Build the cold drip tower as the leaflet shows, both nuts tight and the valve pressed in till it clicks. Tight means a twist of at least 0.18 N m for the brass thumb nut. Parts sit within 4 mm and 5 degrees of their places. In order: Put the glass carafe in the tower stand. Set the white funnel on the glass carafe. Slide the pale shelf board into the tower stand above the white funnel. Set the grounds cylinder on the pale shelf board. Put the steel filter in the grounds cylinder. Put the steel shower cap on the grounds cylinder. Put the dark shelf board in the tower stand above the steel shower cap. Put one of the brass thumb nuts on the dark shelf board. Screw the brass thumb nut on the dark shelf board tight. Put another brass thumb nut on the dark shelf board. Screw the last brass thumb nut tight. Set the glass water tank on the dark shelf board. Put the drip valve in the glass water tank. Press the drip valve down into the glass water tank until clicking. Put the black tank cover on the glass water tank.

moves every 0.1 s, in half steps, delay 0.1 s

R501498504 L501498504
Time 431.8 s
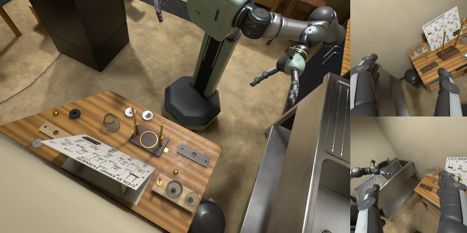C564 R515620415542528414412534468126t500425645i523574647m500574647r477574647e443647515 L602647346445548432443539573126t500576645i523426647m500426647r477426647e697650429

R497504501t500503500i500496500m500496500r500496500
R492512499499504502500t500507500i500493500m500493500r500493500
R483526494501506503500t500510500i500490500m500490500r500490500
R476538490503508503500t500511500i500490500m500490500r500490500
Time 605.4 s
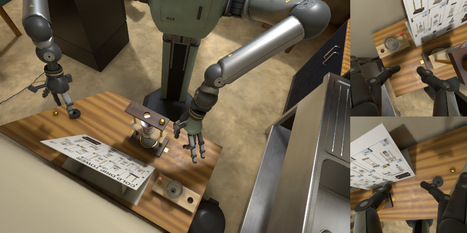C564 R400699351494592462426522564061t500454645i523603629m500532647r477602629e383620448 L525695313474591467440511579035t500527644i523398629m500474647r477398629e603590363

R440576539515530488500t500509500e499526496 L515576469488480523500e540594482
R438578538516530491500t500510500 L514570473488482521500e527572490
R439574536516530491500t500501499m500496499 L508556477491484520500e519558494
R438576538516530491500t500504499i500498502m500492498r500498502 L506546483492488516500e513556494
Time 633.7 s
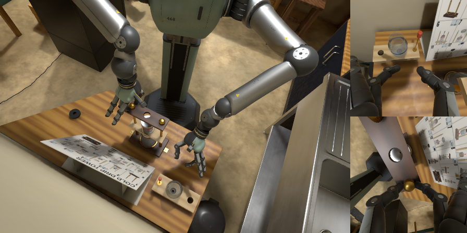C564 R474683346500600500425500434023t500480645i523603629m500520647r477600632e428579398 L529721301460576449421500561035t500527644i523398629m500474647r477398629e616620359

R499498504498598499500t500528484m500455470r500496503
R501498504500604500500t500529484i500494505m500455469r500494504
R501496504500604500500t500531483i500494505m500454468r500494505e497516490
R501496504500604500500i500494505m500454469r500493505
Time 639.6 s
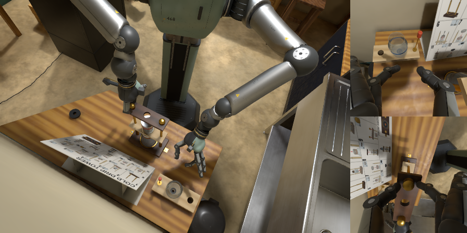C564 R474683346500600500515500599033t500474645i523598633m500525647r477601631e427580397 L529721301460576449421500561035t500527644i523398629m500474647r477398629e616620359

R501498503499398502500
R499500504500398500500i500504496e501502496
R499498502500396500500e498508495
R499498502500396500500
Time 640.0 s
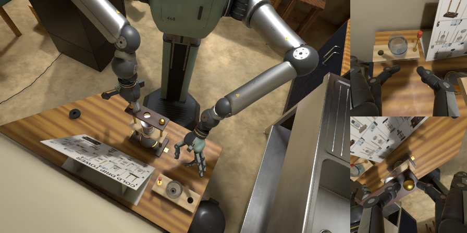C564 R474683346500600500441500581033t500474645i523598633m500525647r477601631e427580397 L529721301460576449421500561035t500527644i523398629m500474647r477398629e616620359

R499498502500396500500i500506494e503504497
R501498503500394500500e501504496
R501498503500396500500
R501498503500396500500i500504496e503500497
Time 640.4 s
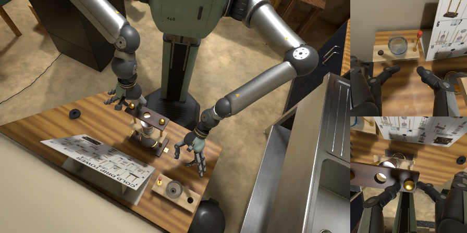C564 R474682346500600500401500515033t500474645i523599632m500525647r477601631e427581397 L529721302460576449421500561035t500527644i523398629m500474647r477398629e616620359

R501498504500396500500
R499498504500396500500
R499498502500404500500
R501500503500440500500
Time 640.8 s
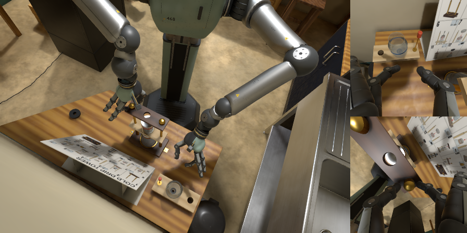C564 R474682346500600500419500442033t500474645i523599633m500525647r477601631e428579398 L529721302460576449421500561035t500527644i523398629m500474647r477398629e616620359

Ri500504496
hold
R499498504500500500500
hold
R499498502i500504496
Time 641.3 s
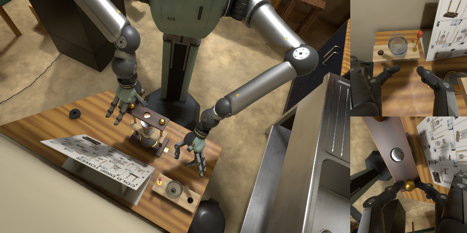C564 R474682346500600500430500428033t500474645i523598633m500525647r477601631e429578398 L529721301460576449421500561035t500527644i523398629m500474647r477398629e616620359

Rt500501500m500498500r500502498
R499500502t500505500m500494500
R499500504498502499500t500508500m500491500
Rt500511500m500494500
R499498504500510500500t500504500m500499499
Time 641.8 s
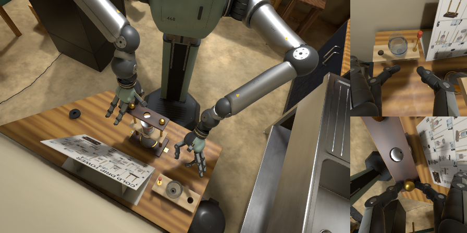C564 R474683346500600499430500429024t500478645i523598633m500520647r477600631e428578398 L529721301460576449421500561035t500527644i523398629m500474647r477398629e616620359

R499498504500544500500t500500499m500496499
R499500502500580500500t500512495i500503497m500477490r500500499
R499500502500596500500t500524488i500500499m500460478r500498502
R501498503500600500500t500533482i500497502m500451466r500495504
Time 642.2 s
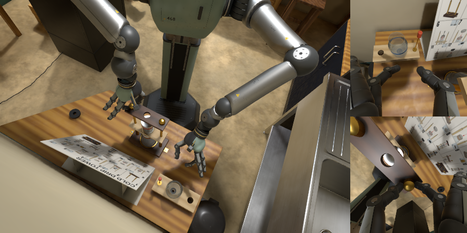C564 R474683346500600500407500463020t500480644i523597634m500518646r477599632e427580398 L529721302460576449421500561035t500527644i523398629m500474647r477398629e616620359

R501496503500604500500t500532482i500496503m500453468r500494504
R501496504500604500500i500497503r500494505
R501496504498604499500i500498501r500493505
R501496503498604499500r500493504e494514494
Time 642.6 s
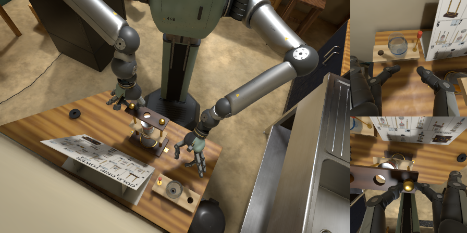C564 R474683346499600500408499539018t500481644i523590639m500517646r477592637e424585396 L529721301460576449421500561035t500527644i523398629m500474647r477398629e616620359

R501496503501604498500i500497502r500495503
R501496503501602498500i500494503r500496502
R501496503498602499500r500495503e499510496
R501496504498602499500e506494500
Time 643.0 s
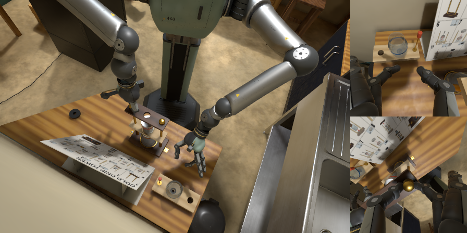C564 R474683346500600500463500593018t500481644i523586642m500517646r477586641e422589395 L529721301460576449421500561035t500527644i523398629m500474647r477398629e616620359

R501496504500604500500i500496502r500496502
R501496503500604500500t500532482i500495502e501504496
R501496503498602499500e506492500
R501496504498604499500i500496502r500498501
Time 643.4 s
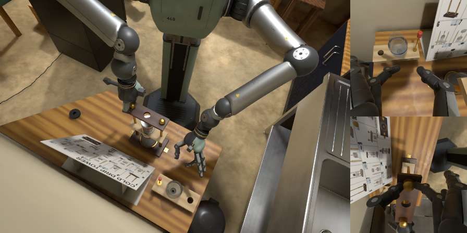C564 R474683346500600500539500592018t500481644i523580644m500517646r477581644e422589395 L529721301460576449421500561035t500527644i523398629m500474647r477398629e616620359

R501496504500604500500e499510496
R501496503500604500500e507496498
R501496503500604500500
R501496504498602499500e499506496
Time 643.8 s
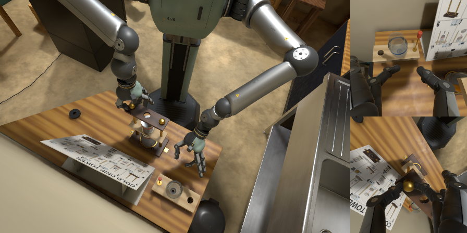C564 R474683346500600500593500538018t500481644i523578645m500517646r477580645e423588395 L529721301460576449421500561035t500527644i523398629m500474647r477398629e616620359

R501496504500602500500e505498498
R501496504499604502500e510494497
R501496504499604502500
R501496504500604500500e505500498
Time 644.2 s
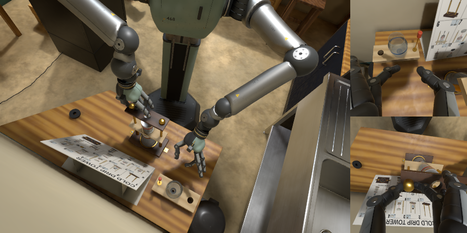C564 R474683346500600500592500461018t500481644i523577645m500517646r477579645e422588395 L529721301460576449421500561035t500527644i523398629m500474647r477398629e616620359

R501496503500602500500e509492499
R501496504500602500500
R501496504500604500500e498512493
R501496503500598500500
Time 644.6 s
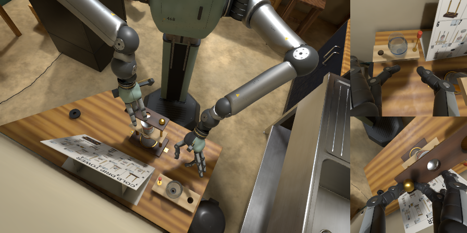C564 R474683346500600500538500407018t500481644i523577645m500517646r477579645e422589395 L529721301460576449421500561035t500527644i523398629m500474647r477398629e616620359

R501496504500560500500
hold
hold
hold
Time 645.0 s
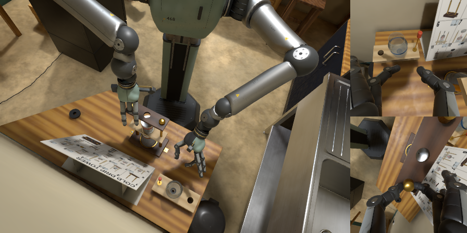C564 R474683346500600499502499400018t500481644i523577645m500517646r477579645e421591394 L529721301460576449421500561035t500527644i523398629m500474647r477398629e616620359

Rt500517493m500474488
Rt500499500m500499500
R501496503500498500500m500500501
R501496503500490500500t500499500m500499500
R501498503502456501500m500499499
R501498503502420501500t500499500m500500499e513484500
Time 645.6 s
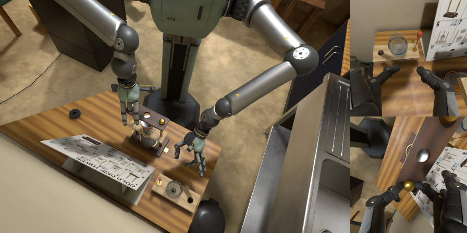C564 R474683346500600499506499400023t500479644i523577645m500519647r477579645e421590395 L529721302460576449421500561035t500527644i523398629m500474647r477398629e616620359

R499498502500402500500t500496500i500502499m500504499r500502499
R499498502500398500500t500494500i500513493m500505499r500512493
R499500504500396500500t500493500i500514492m500505500r500517490e512484502
R501498503500396500500t500497500i500514492m500502500r500517489
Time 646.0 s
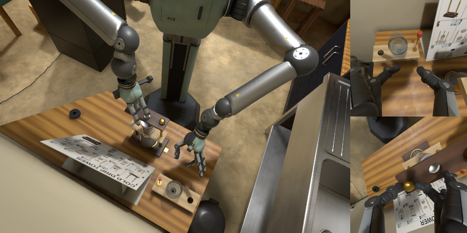C564 R474683346500600500567500426028t500476644i523580644m500522646r477582643e423587395 L529721302460576449421500561035t500527644i523398629m500474647r477398629e616620359

R499498502499398502500i500513491r500511492
R499498502499396502500t500501500i500511491r500506495
R501498503500394500500i500508493r500504496e514482503
R501498503500396500500r500503497
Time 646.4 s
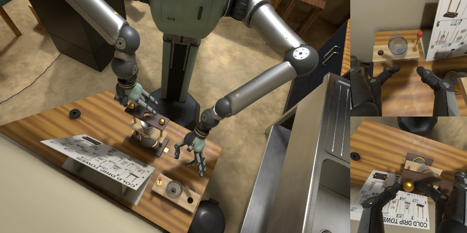C564 R474683346499600500600501495034t500473645i523597633m500524646r477599632e425584396 L529721302460576449421500561035t500527644i523398629m500474647r477398629e616620359

R499498502500398500500r500504496
R499500504500398500500r500504496e503502497
R499498502500398500500
R499498502500396500500e501502496
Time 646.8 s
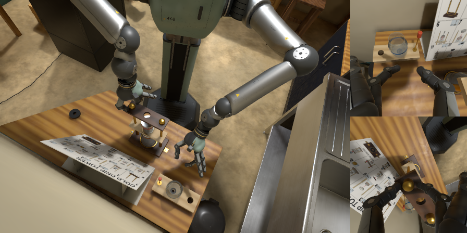C564 R474683346500600500574500567033t500474645i523602629m500524646r477599632e427581397 L529721302460576449421500561035t500527644i523398629m500474647r477398629e616620359

R501498503500396500500
R501500503500396500500
R501498503500396500500r500504496e499508496
R501498504500396500500
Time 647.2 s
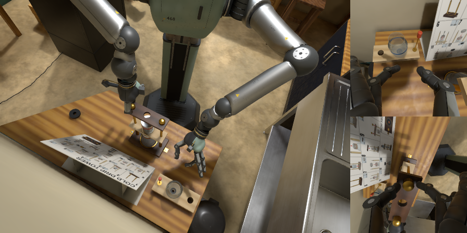C564 R474683346500600500505500600033t500474645i523602629m500524646r477598633e427580397 L529721301460576449421500561035t500527644i523398629m500474647r477398629e616620359

R499500504500396500500e501502496
R499498502498396499500e499506496
R499498502500396500500r500504496
R499498502499396502500
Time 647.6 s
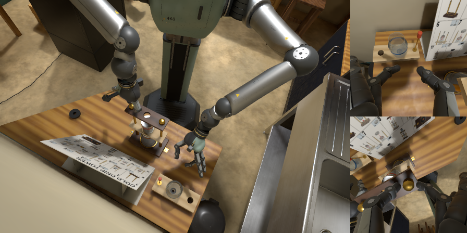C564 R474683346500600500433500574033t500474645i523602629m500524646r477598633e426581397 L529721301460576449421500561035t500527644i523398629m500474647r477398629e616620359

R501498503499396502500e501504496
R501498504500396500500r500506494
R499500502500396500500e499506496
R499498502500396500500e499504496
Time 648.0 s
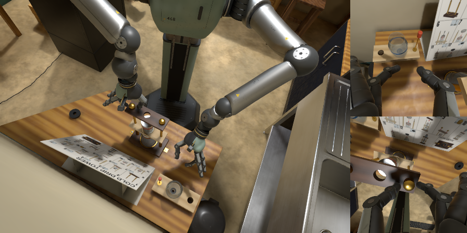C564 R474683346500600500400500505033t500474645i523602629m500524646r477598633e427581397 L529721302460576449421500561035t500527644i523398629m500474647r477398629e616620359

R499498502500398500500r500504496
R501498503500402500500
R501498504500440500500
hold
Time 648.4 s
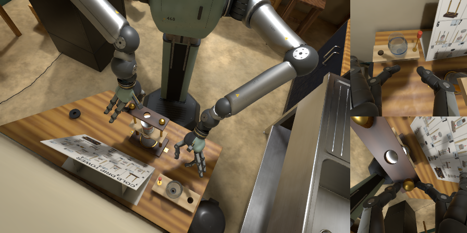C564 R474683346500600500424500434033t500474645i523602629m500524646r477599632e427579397 L529721301460576449421500561035t500527644i523398629m500474647r477398629e616620359

R499498502500498500500
Rr500504496
Rt500501500m500499500
R501500504500502500500t500504500m500496500
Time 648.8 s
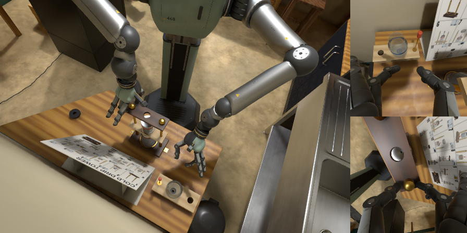C564 R474683346500600500431500427033t500474645i523602629m500524646r477598633e428579398 L529721302460576449421500561035t500527644i523398629m500474647r477398629e616620359

Rt500508500m500492500
R499498502500502500500t500510500m500490500
R499498502500510500500t500503499m500495498r500504497
R501498503500542500500t500512495i500497503m500479491r500502498
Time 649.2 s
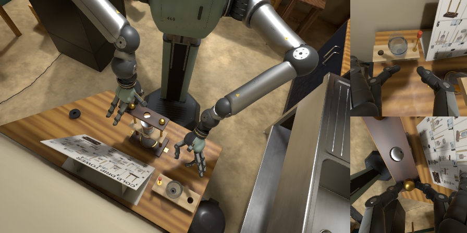C564 R474683346500600500430500428023t500479645i523602629m500520647r477598633e428579398 L529721302460576449421500561035t500527644i523398629m500474647r477398629e616620359

R501498503500578500500t500523488i500495504m500463478r500499501
R501498503498596499500t500530483i500494505m500455469r500494505
R501498504498600499500t500529484i500494505m500456470r500494505e494516494
R501496504500602500500t500531484i500494505m500455470r500493505
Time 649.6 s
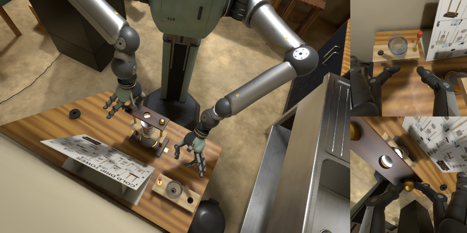C564 R474683346500600500405500470018t500481643i523598633m500517645r477598633e426582397 L529721301460576449421500561035t500527644i523398629m500474647r477398629e616620359

R501494504500602500500i500493505r500494504
R501496504500602500500i500493504
R501496504500602500500t500530484i500493504r500494504
R501496504498600499500i500493504r500494504e496514494
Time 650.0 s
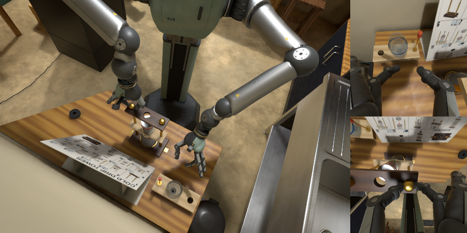C564 R474683346499600500407500536018t500482643i523592638m500517645r477591639e424586395 L529721301460576449421500561035t500527644i523398629m500474647r477398629e616620359

R501496504498600499500i500493504
R501494504501600498500i500493504e498510495
R501496504501600498500i500494503r500499500e505496498
R501496504500602500500
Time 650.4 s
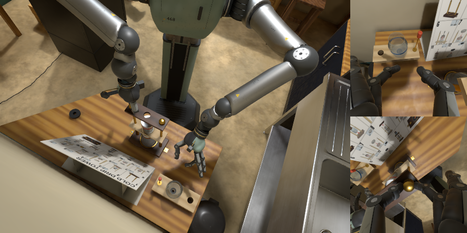C564 R474683346500600500466500594018t500481643i523582643m500517645r477585643e422589395 L529721301460576449421500561035t500527644i523398629m500474647r477398629e616620359

R502494505500602500500e499508496
R501496504500602500500t500531483i500498501r500497501e504496499
R501496504498602499500e506492500
R502494505498600499500r500496502
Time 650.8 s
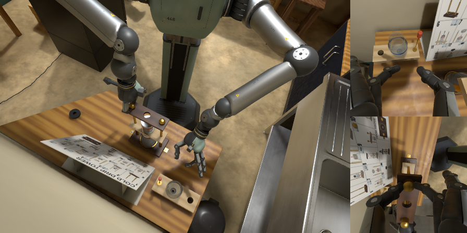C564 R474683346500600500532500595018t500481643i523579645m500517645r477584642e422588395 L529721301460576449421500561035t500527644i523398629m500474647r477398629e616620359

R503496503500602500500r500496502e501504496
R501496503500602500500e510496497
R501494503500600500500
R501494503500600500500e499506496
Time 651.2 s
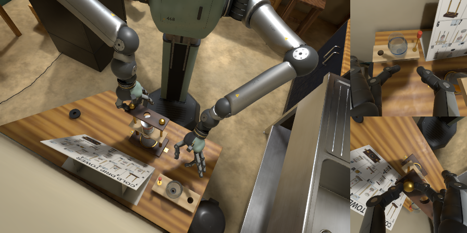C564 R474683346500600500593500537018t500482643i523577645m500517645r477579645e423588395 L528721301460576449421500561035t500527644i523398629m500474647r477398629e616620359

R501496503500594500500e507492498
R501496503498560499500
hold
R501496503500504500500
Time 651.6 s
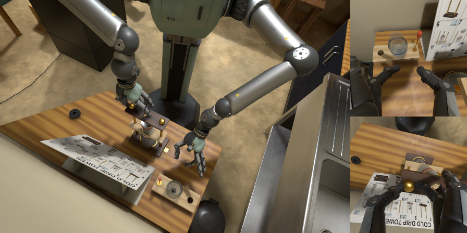C564 R474683346500600500597500476018t500481643i523577645m500517645r477578645e422588395 L529721302460576449421500561035t500527644i523398629m500474647r477398629e616620359

hold
hold
R501494503500544500500
R501494503500584500500e500510494
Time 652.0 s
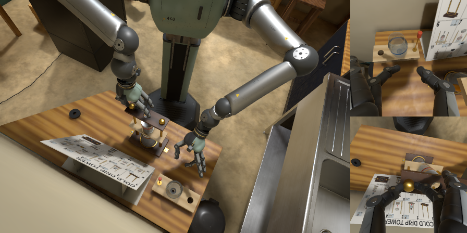C564 R474683346500600500597500474018t500481643i523577645m500517645r477578645e422588395 L529721301460576449421500561035t500527644i523398629m500474647r477398629e616620359

R501496503500562500500
hold
R501496503500504500500
hold
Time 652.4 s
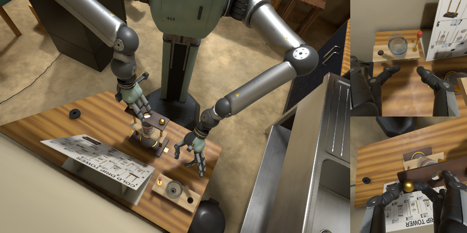C564 R474683346500600500579500438018t500481643i523577645m500517645r477578645e422590395 L529721302460576449421500561035t500527644i523398629m500474647r477398629e616620359

R501496503499506502500
R501496503499532502500e512484502
R501496503500554500500
R501496503500540500500
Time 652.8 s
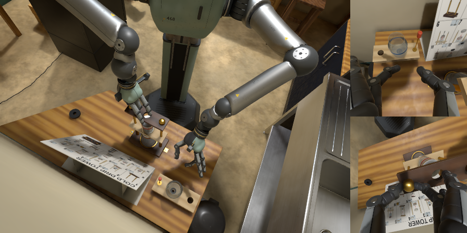C564 R474683346500600500572500431018t500481643i523577645m500517645r477578645e423588395 L529721301460576449421500561035t500527644i523398629m500474647r477398629e616620359

R501496503500518500500
hold
hold
R501496503500532500500e503500497
